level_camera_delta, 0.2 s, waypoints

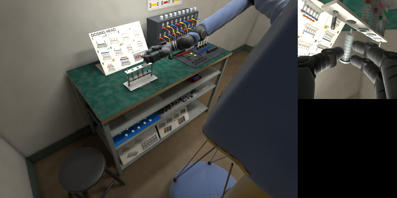R -24 491 922, -91 40 11, -7 12 -99, 13, tips 0 -18 177, 15 17 178, -15 17 178. Base. Camera 1474, 0 68 73, 100 1 0

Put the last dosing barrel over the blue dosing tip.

R501502501500500501487t500507498i500495499m500494498
